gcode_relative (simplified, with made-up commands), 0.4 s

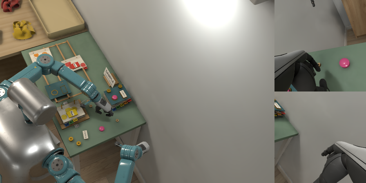R 468 -413 175, 0 0 -100, 100 -9 0, 72, tips 15 -12 123, 16 106 124, 6 44 74. L 533 -68 48, -2 0 -100, -49 87 1, 14, tips 17 -26 106, 17 -66 107, 6 -44 74. Base. Camera -115 -720 1665, 47 33 -82, 70 -70 12

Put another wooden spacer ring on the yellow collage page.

T1 G91 G1 X0.0 Y0.0 Z0.0 A0.0 B0.0 C0.0 S71.5
T2 G91 G1 X48.3 Y-48.4 Z-18.4 A0.1 B-0.5 C16.8 S13.6
T2 M100 (thumb) 0.1 -1.5 1.0
T2 M100 (index) -0.6 -1.0 0.3
